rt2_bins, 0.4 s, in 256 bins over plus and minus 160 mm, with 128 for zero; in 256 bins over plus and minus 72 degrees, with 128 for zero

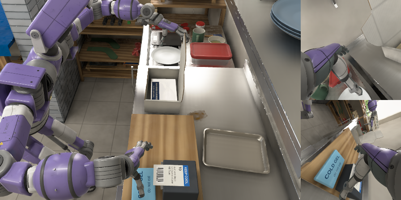R 487 -397 128, 51 3 -86, -2 100 2, 96, tips 15 -34 108, 21 128 109, 4 128 110, -13 129 106. L 600 407 126, 29 -14 -95, -91 26 -32, 96, tips 15 25 116, 21 -118 117, 4 -119 118, -12 -120 113. Base. Camera 521 -869 885, -3 73 -68, 100 4 0

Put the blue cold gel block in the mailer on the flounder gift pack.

0 128 126 96 126 128 132 0 128 128 128 128 128 128 128 128 128 128 128 128 128 128 127 128 128 128 0 128 128 128 128 128 128 128 128 128 128 128 128 128 128 128
